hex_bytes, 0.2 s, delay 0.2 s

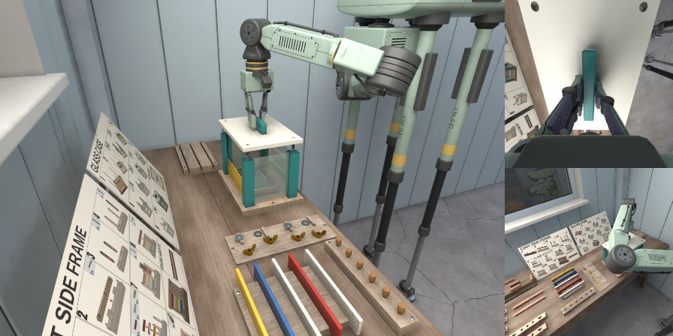R 11 289 892, 0 100 0, 94 0 35, 18. Base. Camera 1252, 0 45 89, 100 1 0

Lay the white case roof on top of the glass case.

7ED7FD829800800800FFF800800800
